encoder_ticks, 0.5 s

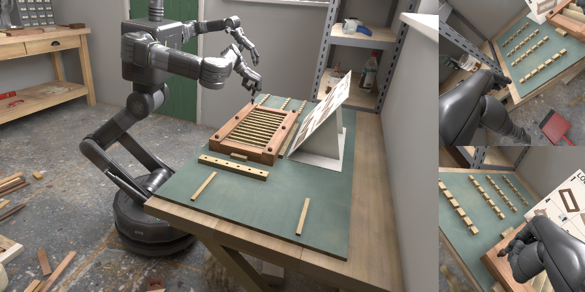R joints 86 9 -88 104 -139 82 -98, 467 104 893, 7 7 -99, 96 26 9, 0, tips 21 44 80, 18 47 124, 6 43 75, -10 40 66, -22 39 60. L joints 106 101 -88 124 87 -65 14, 373 416 973, 0 -1 -100, -98 19 0, 96, tips 15 13 123, 21 -105 124, 4 -106 125, -12 -106 122, -28 -104 102. Torso joints 239. Base. Camera 622 -1277 1333, -19 86 -47, 97 24 5
3029,2156,1052,3231,465,2986,928,0,21,44,80,18,47,124,6,43,75,-10,40,66,-22,39,60,3255,3199,1044,3460,3039,1304,2205,96,15,13,123,21,-105,124,4,-106,125,-12,-106,122,-28,-104,102,239,0,0,2048

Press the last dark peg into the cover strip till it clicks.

3006,2159,1028,3224,435,2964,937,0,21,44,80,18,48,125,6,43,75,-10,40,67,-22,39,60,3255,3198,1044,3460,3039,1304,2205,96,15,13,123,21,-105,124,4,-106,125,-12,-107,122,-28,-104,102,238,0,0,2048
